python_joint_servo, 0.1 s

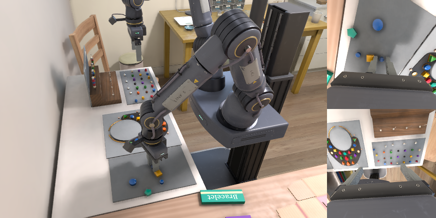R joints -12 12 6 99 -21 77 24, 408 -178 1034, 0 0 -100, 0 -100 0, 110. L joints 5 32 -4 107 -27 41 30, 442 274 820, 0 0 -100, 32 -95 0, 23. Torso joints 464. Camera 555 830 1497, -21 -77 -61, -97 26 0
right.servo_j([-0.212, 0.209, 0.097, 1.722, -0.363, 1.338, 0.416])
right.gripper.move(0.110)
left.servo_j([0.091, 0.558, -0.078, 1.863, -0.471, 0.719, 0.522])
left.gripper.move(0.023)
torso.move(0.464)

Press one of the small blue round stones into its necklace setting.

left.servo_j([0.091, 0.559, -0.078, 1.859, -0.469, 0.723, 0.520])
left.gripper.move(0.000)
